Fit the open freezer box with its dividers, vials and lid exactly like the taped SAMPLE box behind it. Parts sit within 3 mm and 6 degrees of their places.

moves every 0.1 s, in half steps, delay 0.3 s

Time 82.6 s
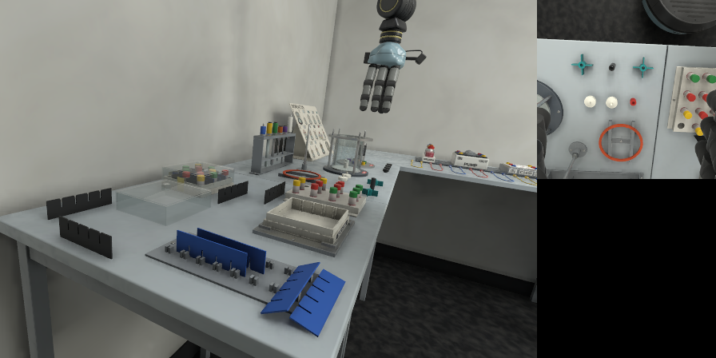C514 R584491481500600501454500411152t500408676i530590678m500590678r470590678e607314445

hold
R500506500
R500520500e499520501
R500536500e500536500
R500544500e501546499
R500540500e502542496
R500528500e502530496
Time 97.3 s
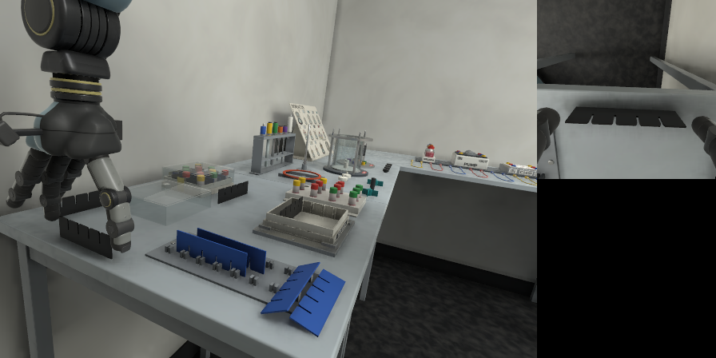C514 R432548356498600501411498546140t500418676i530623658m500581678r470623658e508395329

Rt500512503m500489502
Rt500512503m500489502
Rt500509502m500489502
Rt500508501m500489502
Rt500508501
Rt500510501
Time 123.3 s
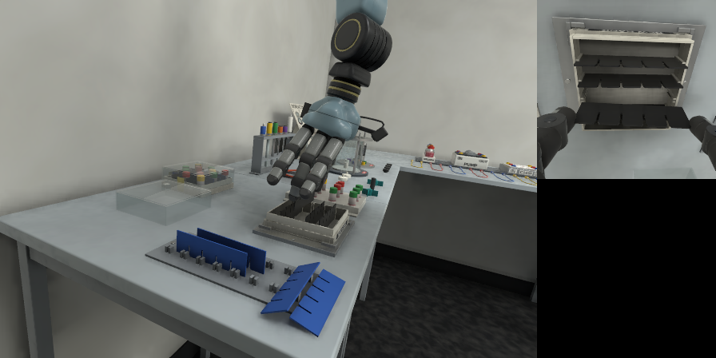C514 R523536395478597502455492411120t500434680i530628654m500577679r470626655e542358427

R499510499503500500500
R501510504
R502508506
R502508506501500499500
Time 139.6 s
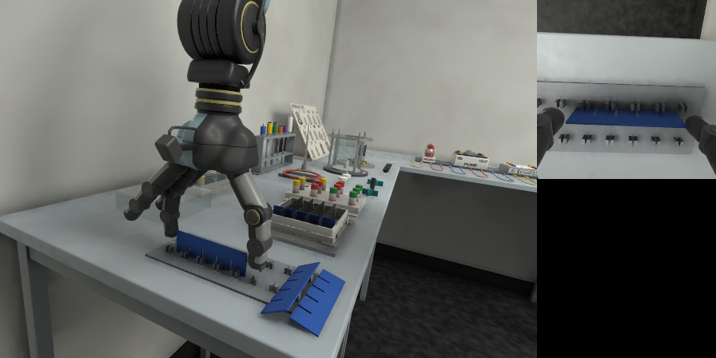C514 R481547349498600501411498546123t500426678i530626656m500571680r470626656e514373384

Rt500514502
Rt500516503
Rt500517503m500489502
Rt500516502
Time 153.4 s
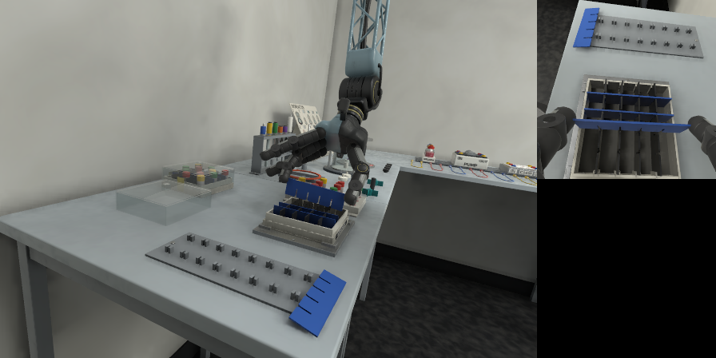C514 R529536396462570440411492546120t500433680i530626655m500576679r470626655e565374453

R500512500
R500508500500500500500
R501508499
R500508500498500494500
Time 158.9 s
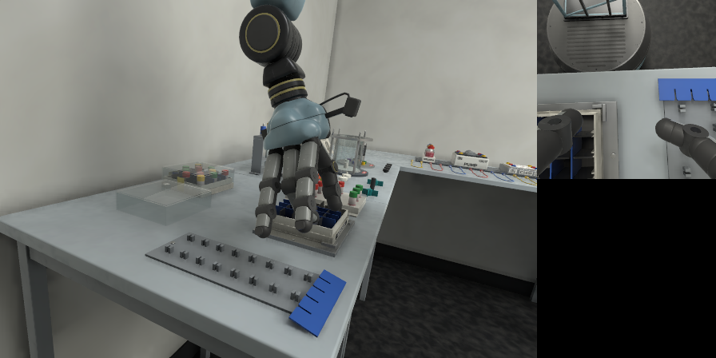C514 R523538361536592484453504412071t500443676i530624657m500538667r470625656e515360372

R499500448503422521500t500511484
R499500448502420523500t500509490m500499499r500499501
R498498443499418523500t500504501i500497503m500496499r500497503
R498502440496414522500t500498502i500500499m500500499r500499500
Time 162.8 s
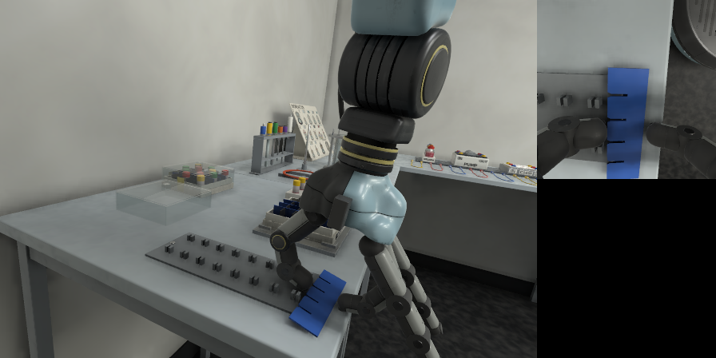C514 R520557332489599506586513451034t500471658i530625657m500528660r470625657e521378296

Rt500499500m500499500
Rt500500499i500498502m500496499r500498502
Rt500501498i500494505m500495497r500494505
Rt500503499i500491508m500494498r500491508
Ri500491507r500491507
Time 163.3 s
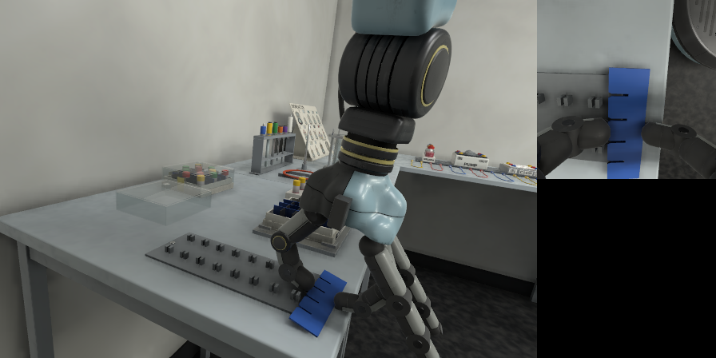C514 R520557332489599506586513451029t500472658i530625657m500524660r470625657e522378296

R500502500i500492506r500492506
Ri500493505r500493505
Ri500492505r500492505
Rr500493504
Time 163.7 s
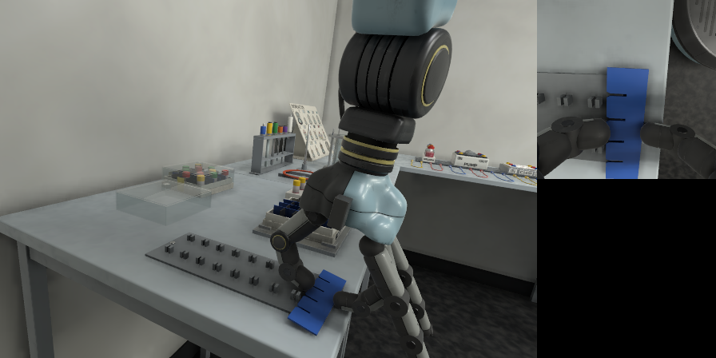C514 R520557332489599506586513451027t500473657i530616664m500523660r470616664e522378296

Ri500494504r500494504
Ri500494503r500494503
hold
hold
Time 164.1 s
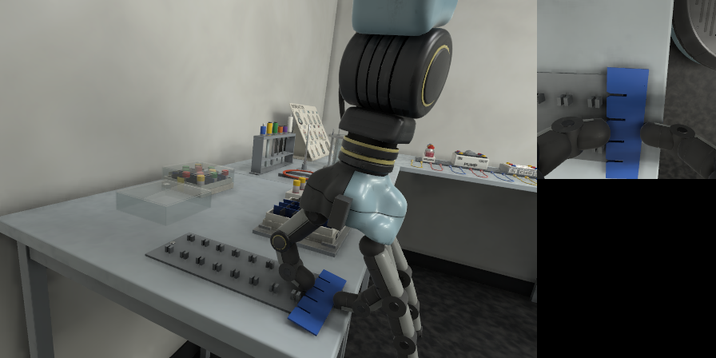C514 R520557332489599506586513451027t500473657i530607670m500523660r470606670e522378295

R500494500i500497501m500495498r500497501
R500486500
R499480501
R501478501
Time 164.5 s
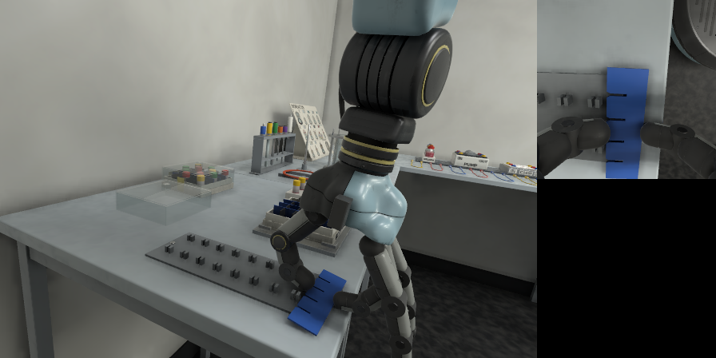C514 R520557332489599506586513451027t500473658i530602673m500523660r470601673e522378296

R501470501
R501458501
R500448500
R500446500
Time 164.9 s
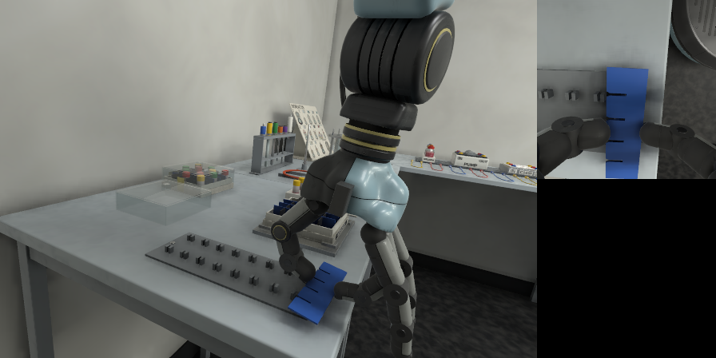C514 R520552332489599506586513451027t500473658i530600673m500523660r470600674e523373296

R500464500
hold
hold
hold
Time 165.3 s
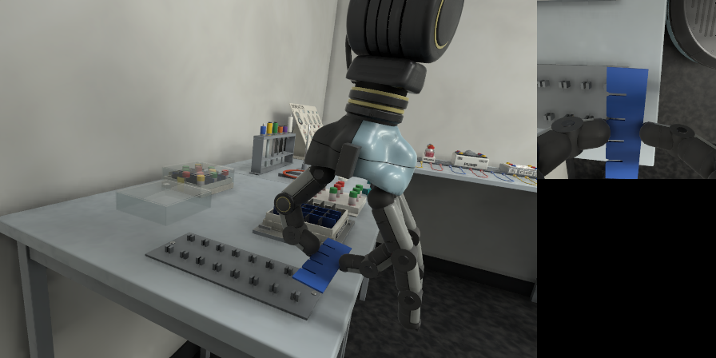C514 R520543332488599506586513451027t500473658i530600673m500523660r470600674e525364298

hold
R505482517500504500500
R512468538500510500500
R523472576499522499500
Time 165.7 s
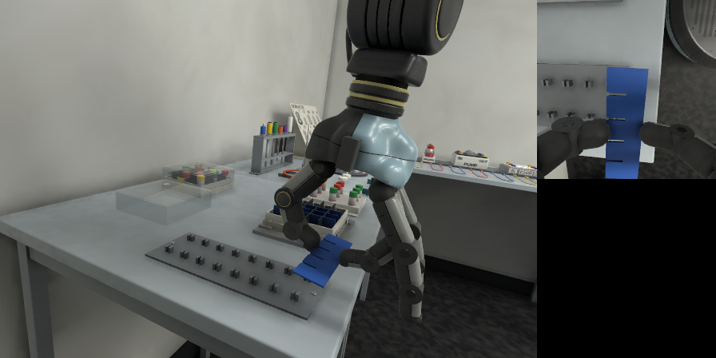C514 R520542332489599506586513451027t500473658i530600673m500523660r470600674e525362298

R535490605497532497500
R534500620497542497500
R536500618497546497500
R537498620497552497500e469504624
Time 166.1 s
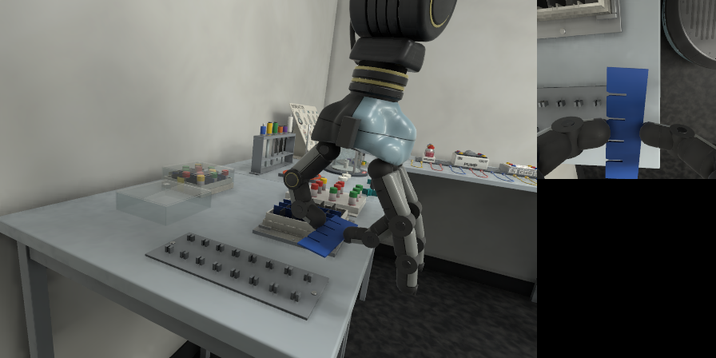C514 R524538343490599507581512442027t500473658i530600673m500523660r470600674e524358304

R539498626496558496500e476508615
R541500630495564497500e482514612
R541500630496566498500e487514618
R542500631496566498500e493516621
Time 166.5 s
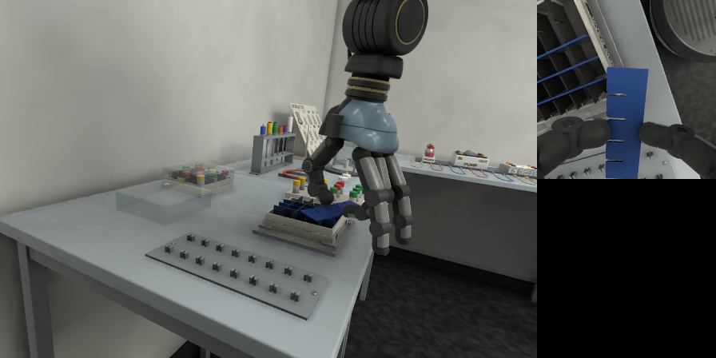C514 R531538367494600508557509418027t500473658i530600673m500523660r470600674e516359329

R540500633496566498500e499516619
R540500633494564500500e502520608
R539500631496562501500e503526594
R539500626496556501500e505528587
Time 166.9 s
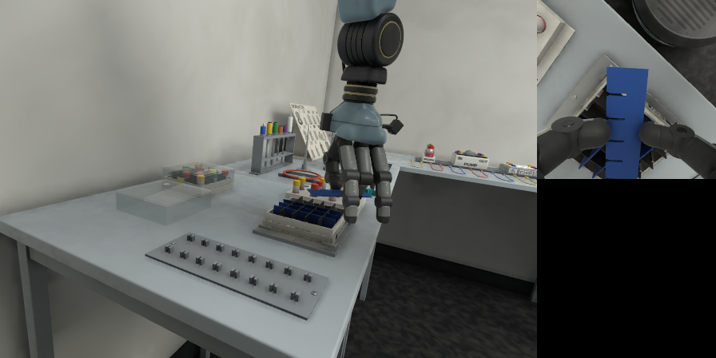C514 R540538394499600505514505401027t500473658i530600673m500523660r470600674e513361353

R537500620497548500500e515516599
R532498605497538500500e528502606
R527500588499528501500
R519506561500518500500e525500574
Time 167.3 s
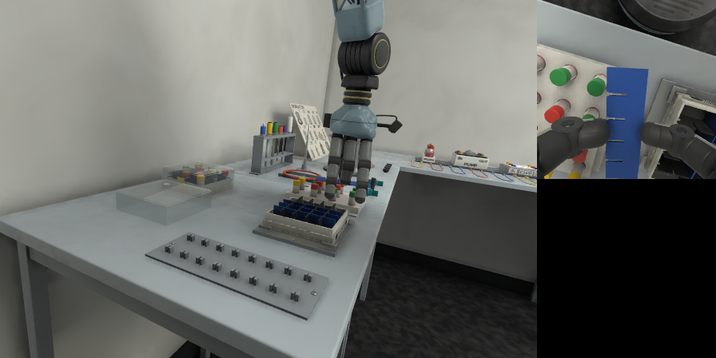C514 R548538420500600501473501404027t500473658i530600673m500523660r470600674e514366374

R511512536500510500500e521504556
R505512517e512504535
R502506506500502500500e506504516
R500500500
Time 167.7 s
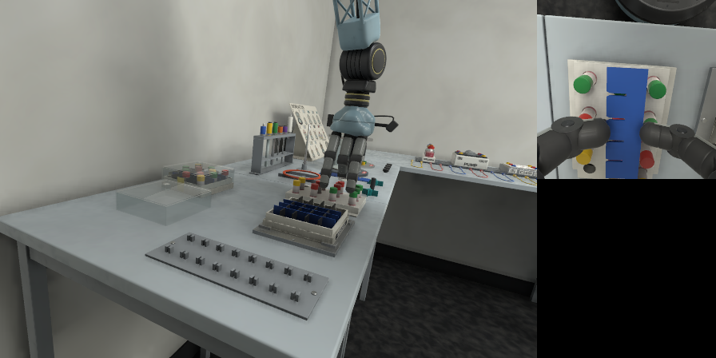C514 R553539436500600500456500410027t500473658i530600673m500523660r470600674e519366394

hold
hold
R500502500
R497504500
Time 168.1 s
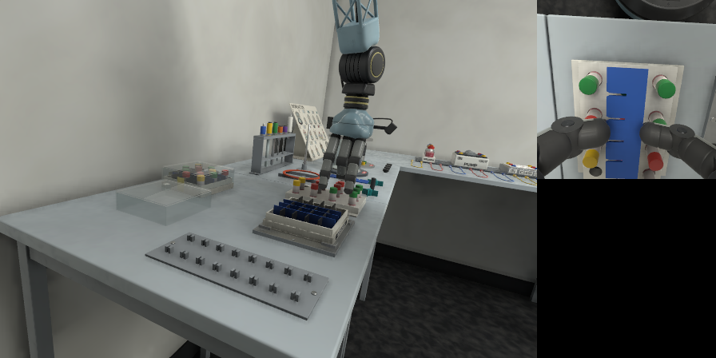C514 R553540437500600500455500411027t500473658i530600673m500523660r470600674e521367399

R493508501
R491510502
R493510501
R493508501
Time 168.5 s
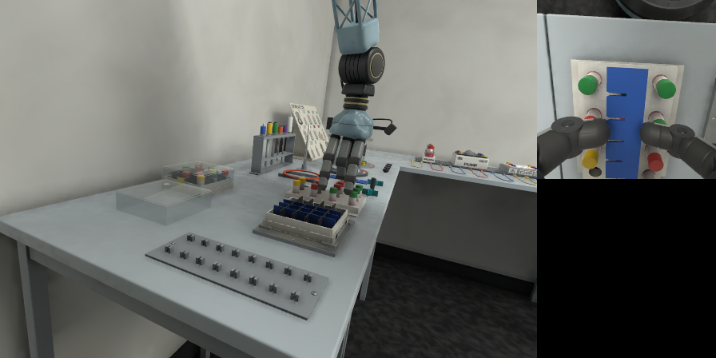C514 R553541437500600500455500411027t500473658i530600673m500523660r470600674e521367398

R493508501500500503500
R493510501
R494510500
R497510500
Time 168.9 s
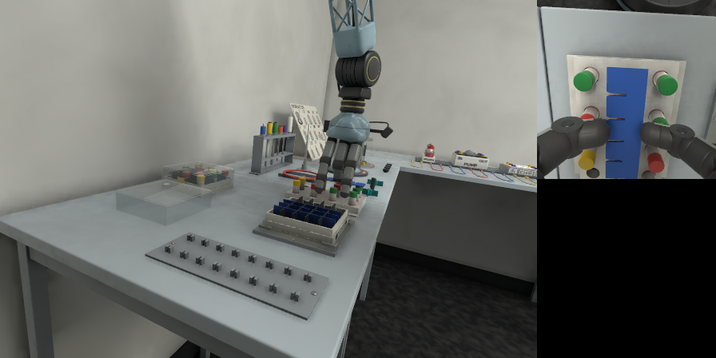C514 R551543437500600500455500411027t500473658i530600673m500523660r470600674e521369399

R500512500
R500510500
R500500500
hold
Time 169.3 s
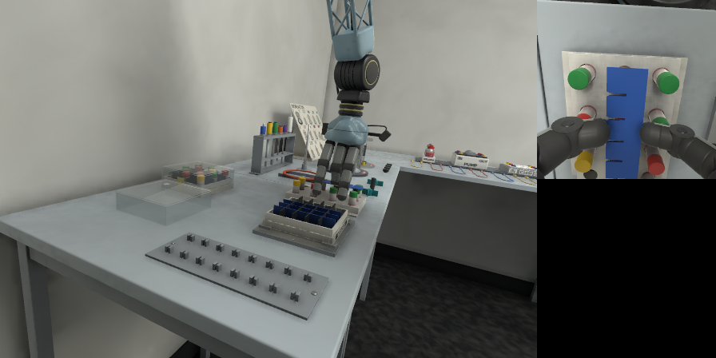C514 R550545438499600500455499411027t500473658i530600673m500522660r470600674e520371399

hold
hold
hold
hold
Rt500502499
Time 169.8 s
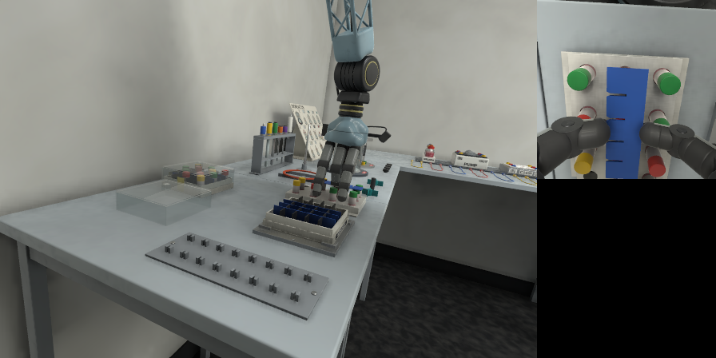C514 R550545438499600500455499411027t500473658i530600673m500522660r470600674e520371399

Rt500501499m500498499
Rt500499500m500500501
Rm500501500
Rt500499500
Rt500498500m500502500
Rm500503500
Rt500494500i500506497m500507500r500506497
Rt500494500i500513492m500508500r500514492
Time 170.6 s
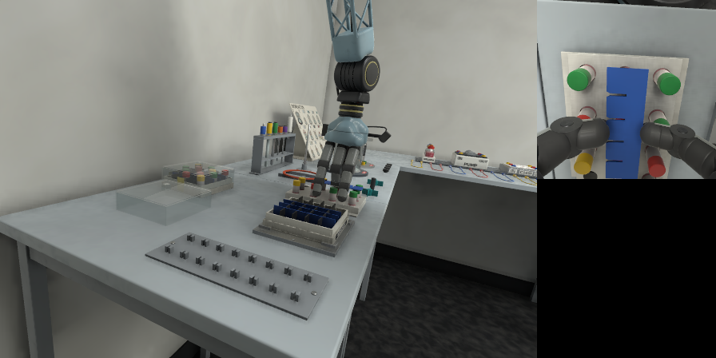C514 R550545438499600500455499411028t500472658i530600673m500523660r470600674e520371399

Ri500516490r500516490
Ri500514490m500505500r500515490
Ri500510493m500504501r500512491
Ri500508494r500509493
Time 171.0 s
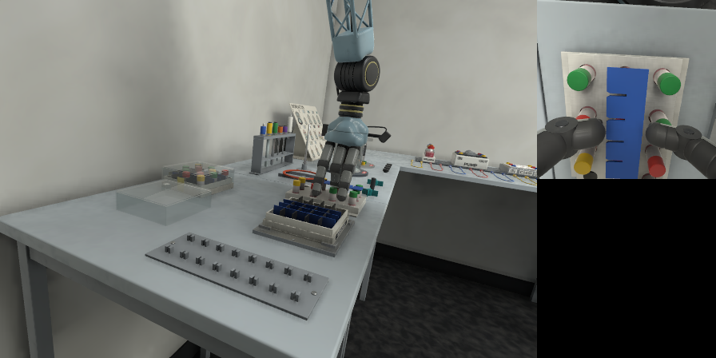C514 R550545438499600500455499411039t500467658i530607669m500529659r470608669e520371399

Rm500503501r500506495
Ri500505496
hold
Rm500501501
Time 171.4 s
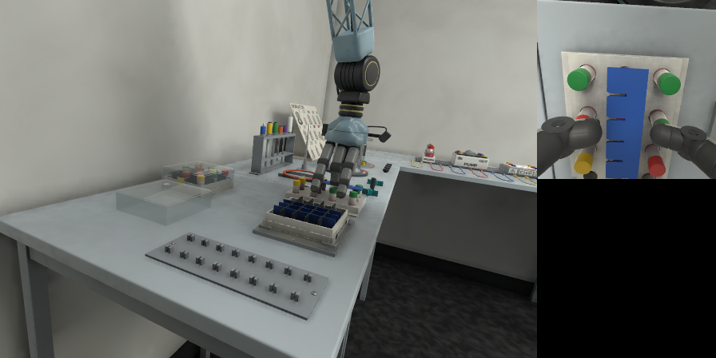C514 R550545438499600500455499411044t500465657i530620660m500533660r470622659e520371399

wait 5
Rm500500501
hold
hold
R500472500
R500446500
R499430501
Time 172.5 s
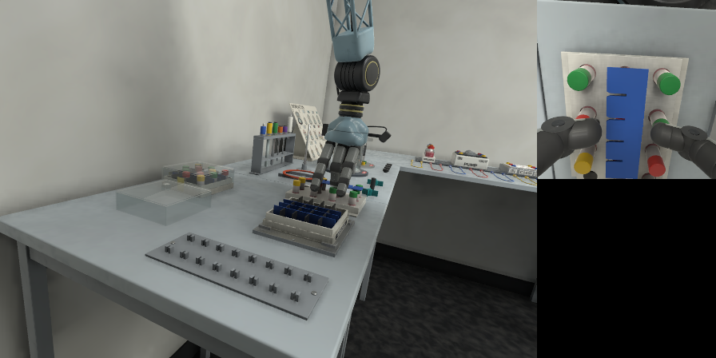C514 R550545437499600499455499411045t500465658i530624657m500533660r470624657e520371399

R501438499m500499499
R500462500
R500486500
hold
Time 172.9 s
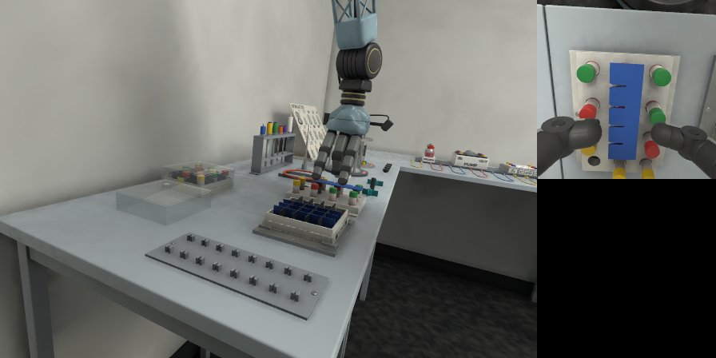C514 R550535437499600500455499411045t500465658i530624657m500533661r470624657e524359398

hold
hold
Rt500498503m500502503
Rt500491510m500515512
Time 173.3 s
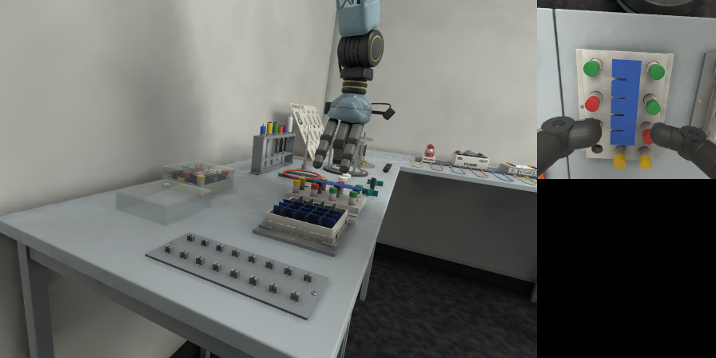C514 R550531437499600500455499411044t500465658i530624657m500532660r470624657e525357398

Rt500467520m500536519
Rt500450517m500544516
Rt500453509m500538507
Rt500473501m500522501
Rt500486497m500514498
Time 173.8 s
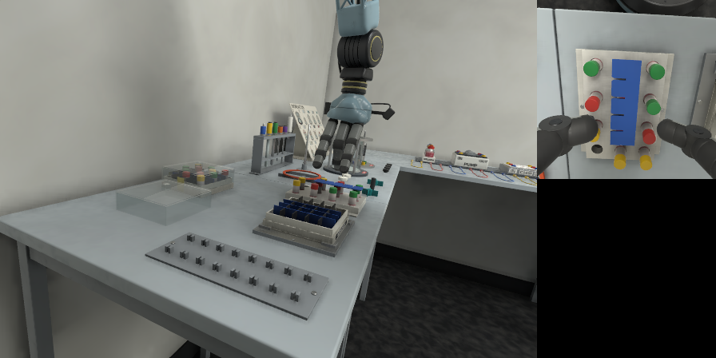C514 R550531437499600500455499411085t500448673i530624657m500556676r470624657e525357398

Rm500507499
hold
R501500499503514503500t500502499m500496500e496504493
R500502494507536507500t500504500e478520466
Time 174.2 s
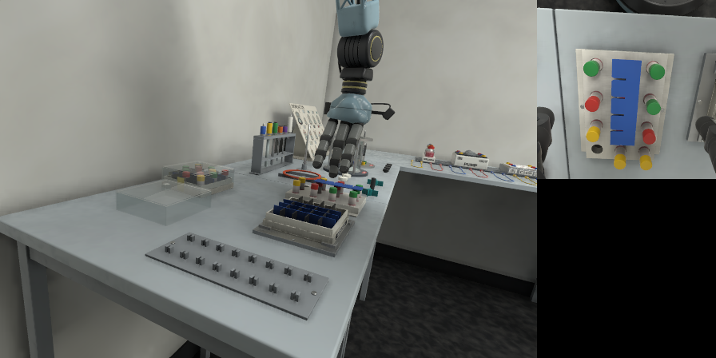C514 R550531437499600500455499411152t500410677i530624657m500588679r470624657e525357398

R499504493510554515500t500504500m500495500e458540435
R496504490515562516500t500504500m500496500e454546418
R496506493519568515500t500504500m500496500e462538424
R496504493522572515500e471526432
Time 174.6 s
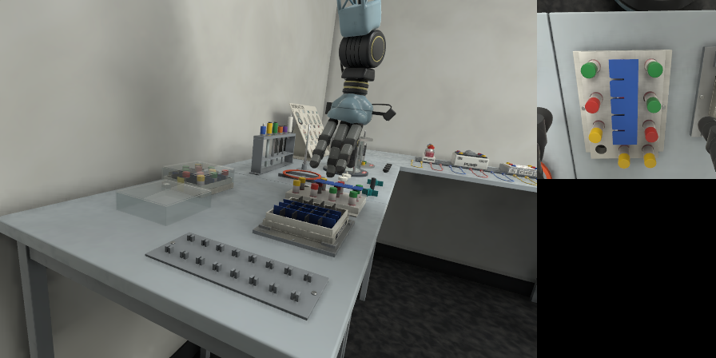C514 R550532437496600503441500419151t500412676i530624657m500585679r470624657e521360392

R498504491525576513500t500500499m500499500e472526420
R496506490528580510500t500504501i500498502m500492502r500498502e470528403
R495506488529586506500t500500499i500501500m500499500r500501500e473530388
R494508490531588502500t500503501i500500501m500495501r500500501
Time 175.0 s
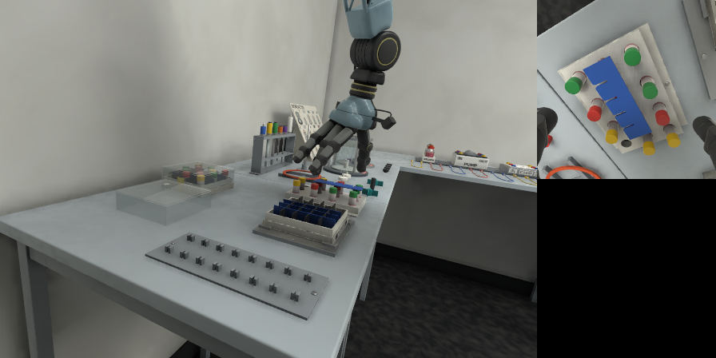C514 R549533436490598516413499451143t500416676i530624657m500581679r470624657e516365382

R491512490531586496500t500509502i500495504m500487502r500495504
R491516490529578493500t500500499i500499500m500502499r500500499
R492514491519552494500t500499499i500502498m500506498r500502498
R496506496507524496500
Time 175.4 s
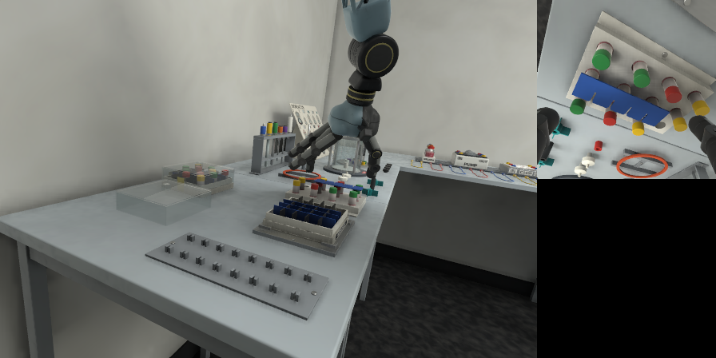C514 R549534435502593538400499508138t500417676i530625657m500578679r470624657e511370363

hold
hold
hold
R500518500500498500500
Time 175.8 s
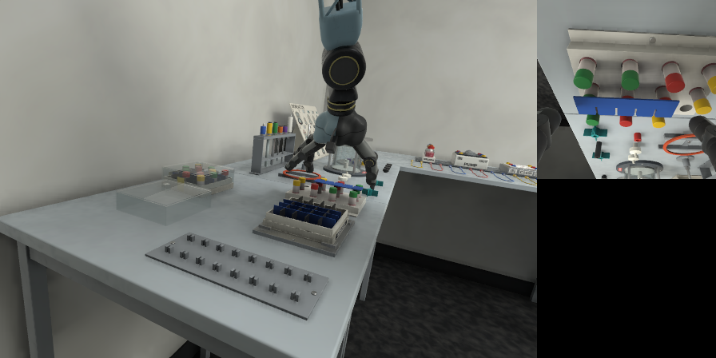C514 R548536434522587545411498545138t500418676i530624657m500579678r470624657e509376350

R500536500500496500500
R500542500
R499532499
R500516500
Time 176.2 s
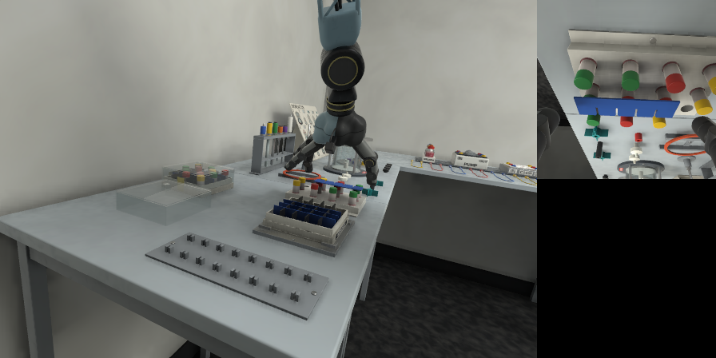C514 R548537434522587545411499545140t500417676i530625656m500581678r470625657e509377350

hold
hold
hold
Rt500509502i500501499m500490502r500502499
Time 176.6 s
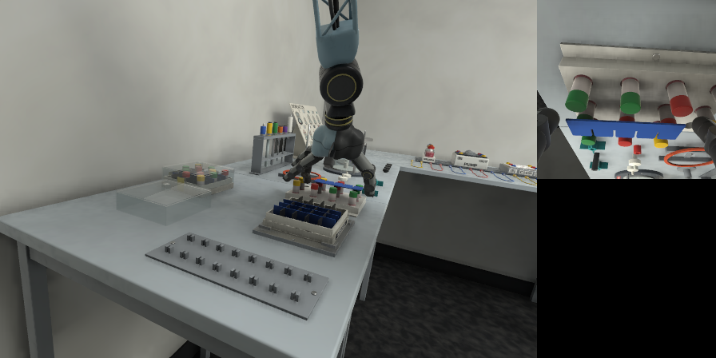C514 R547544434521587545410499544140t500417676i530625656m500581678r470625657e507384349

Rt500513503m500489502
Rm500489502
Rt500510502m500489502r500501499
Rt500509501m500489501r500503497
Rt500510502
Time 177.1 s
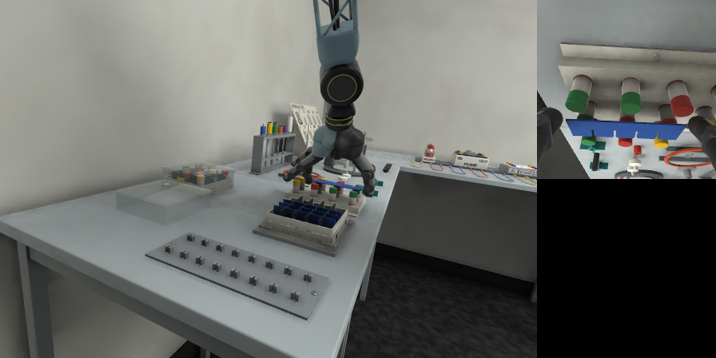C514 R547544434521587545410499544128t500423677i530625656m500574679r470627655e508384350

Rt500512502
Rt500515502
Rt500515502m500489502
Rt500515502
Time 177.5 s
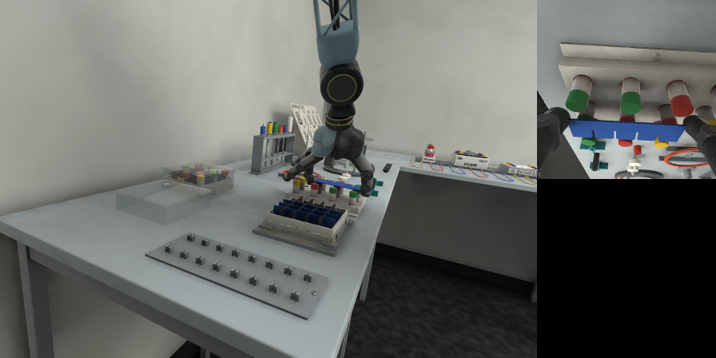C514 R548543434521587545410499544120t500428679i530626656m500571679r470627655e508384350

hold
hold
hold
R500476500
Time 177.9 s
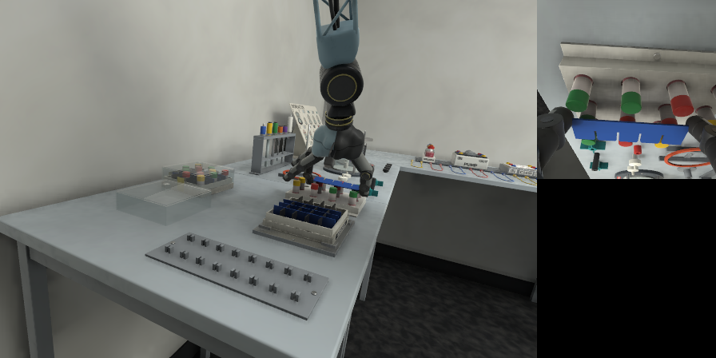C514 R548543434521587545410499544120t500432680i530626656m500575679r470627655e508384350

R499454496499500501500
R496456490490500506500
R493476483481500512500
R491488484477500513500
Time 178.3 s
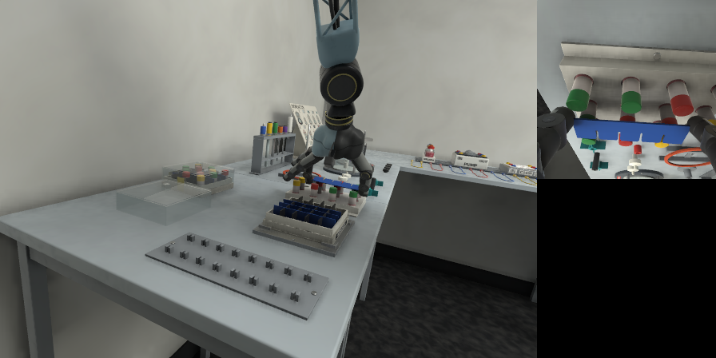C514 R547541434521587545410499544120t500433680i530626656m500576679r470627655e508379350

R491488481474498513500
R491486478474498513500
R488488481474500515500
R491492484475500514500
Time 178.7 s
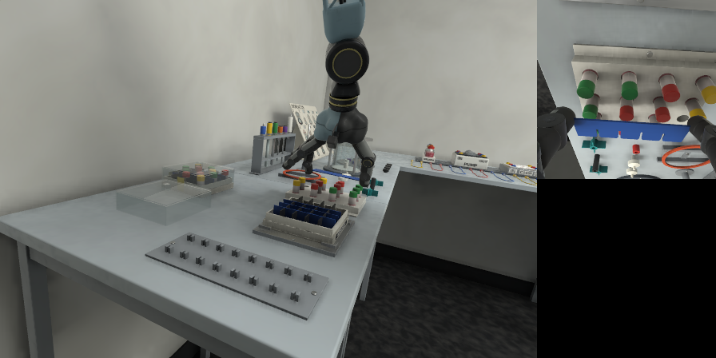C514 R546536430515593535410498544120t500433680i530626656m500576679r470627655e514363369

R492496485477500513500
R494498487478500511500
R494500487478500511500
R494500487478500511500
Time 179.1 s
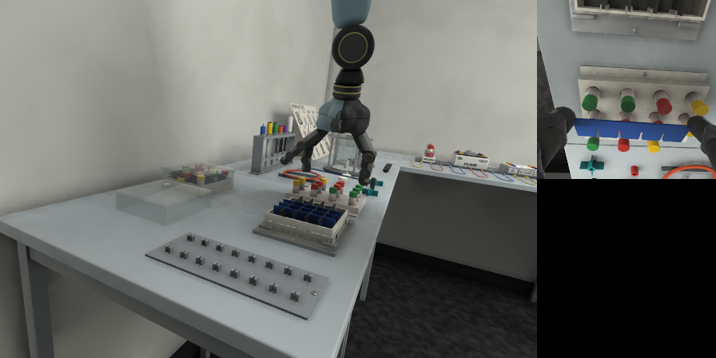C514 R544533426505598519410497543120t500433680i530626656m500576679r470627655e524353393

R494500487478500511500
R494500487478500511500
R494500490478500511500
R495500488478500511500
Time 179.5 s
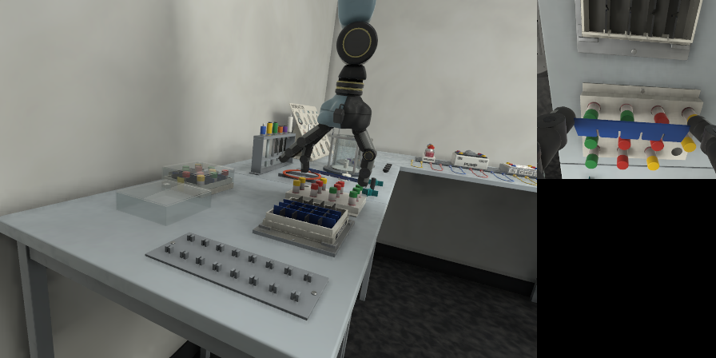C514 R542533423499600507410496543120t500433680i530626656m500576679r470627655e534349408

R495500488478500511500
R494500487478500511500
R492500488478500511500
R495500488479500513500
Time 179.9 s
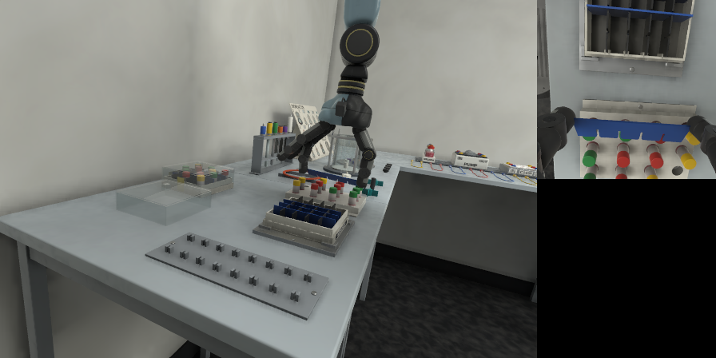C514 R541533420492599494410496543120t500433680i530626656m500576679r470627655e549349429

R495500488479498513500
R495500488479500513500
R494500490478500511500
R492500488478500511500
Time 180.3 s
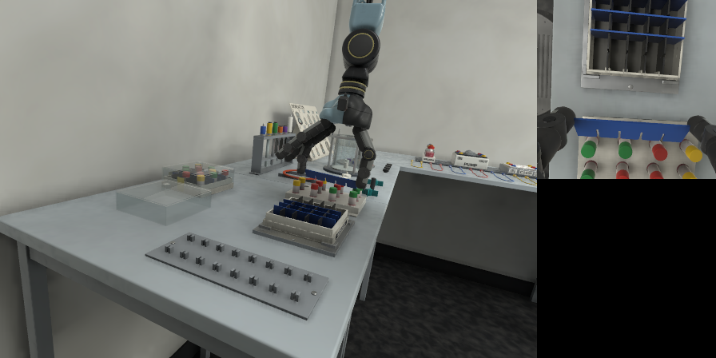C514 R540533417484596479410495543120t500433680i530626656m500576679r470627655e574355451

R491500487477500513500
R493502483474500515500e635590565
R493502483474500515500e638598556
R491500484474500515500e629604543
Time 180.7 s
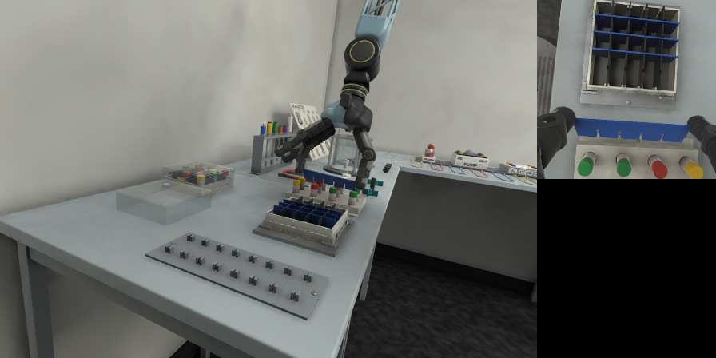C514 R538532415478592467410494543120t500433680i530626656m500576679r470627655e591363462

R490500482474500515500e616602531
R490500482472500517500e601602520
R487502477469500519500e597612513
R485502471465500521500
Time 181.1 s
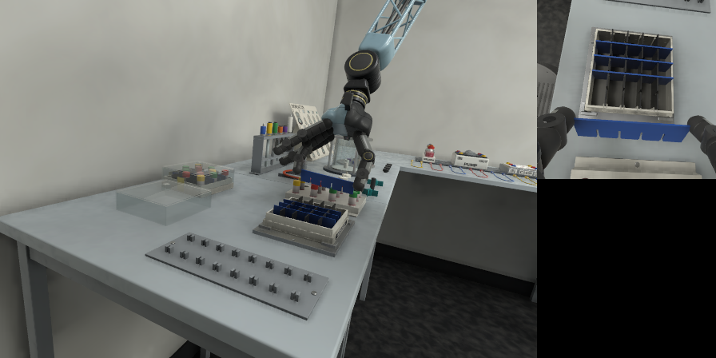C514 R537532412471583452410493544120t500433680i530626656m500576679r470627655e616380473

R482502465460500522500e585634496
R485508468465498521500e556618490
R489520478475500514500e535596488
R495522491487500506500
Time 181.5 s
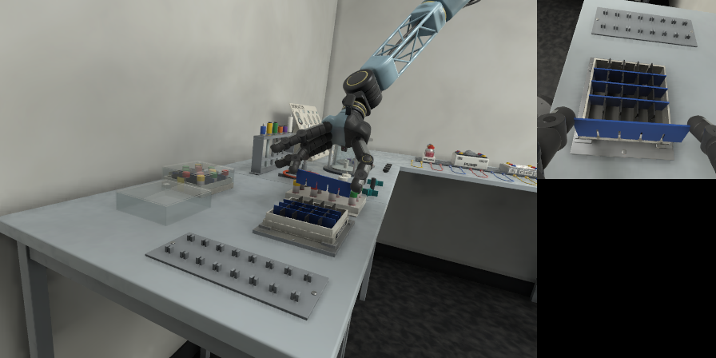C514 R534532406461564434411491545120t500433680i530626656m500576679r470627655e639408476

R500512497
hold
hold
hold
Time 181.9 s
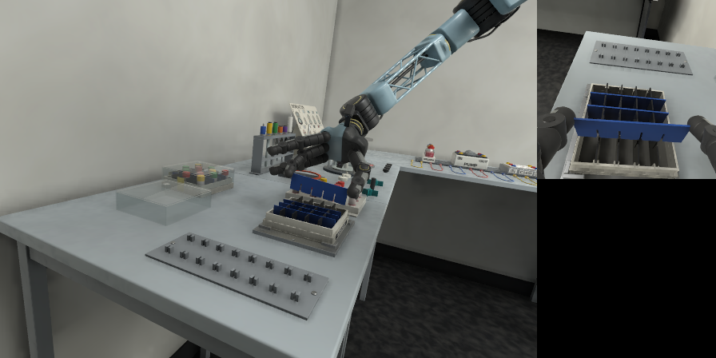C514 R532535402456550425411491546120t500433680i530626656m500576679r470627655e643422474

R499500501494498502500
R500500503489494502500
hold
hold
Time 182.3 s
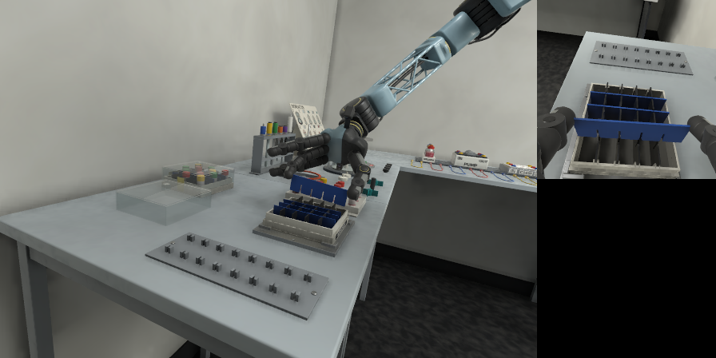C514 R532535402456550425411491546120t500433680i530626656m500576679r470627655e643423474

R499500499
hold
hold
R500502500
